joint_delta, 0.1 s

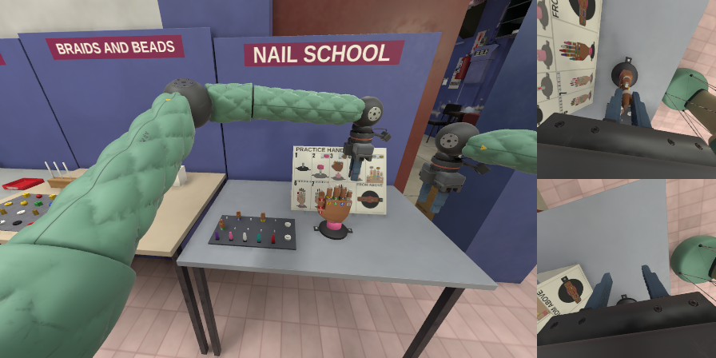R joints 107 47 -101 98 -79 90 -56, 811 -265 181, 0 0 -100, -97 -25 0, 53. L joints 114 21 -105 88 112 -85 -11, 810 -30 242, 0 0 -100, -96 -27 0, 16. Torso joints 489. Camera 144 31 522, 84 32 -44, 35 -94 0

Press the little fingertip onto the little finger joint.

L500500500500500500500484
